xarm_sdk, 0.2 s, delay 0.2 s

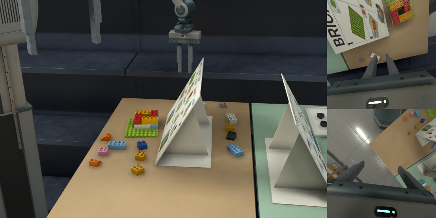R 714 -5 1376, 0 0 -100, 0 100 0, 128. L 137 734 1011, 0 -1 -100, -74 -67 1, 32. Base. Camera 1545 -321 1604, -76 51 -40, 56 83 -2
right.set_servo_cartesian([713.5, -4.9, 1375.7, -179.9, -0.1, 180.0])
right.set_gripper_position(850)
left.set_servo_cartesian([136.7, 734.3, 1011.0, 179.7, -0.2, -48.0])
left.set_gripper_position(209)
base.move(0.0, 0.0, 0.0)

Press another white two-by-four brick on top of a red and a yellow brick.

right.set_servo_cartesian([713.4, -5.2, 1375.7, -179.9, -0.1, 180.0])
left.set_servo_cartesian([129.7, 783.0, 963.1, 179.9, 0.3, -26.9])
base.move(0.0, 0.1, 0.0)
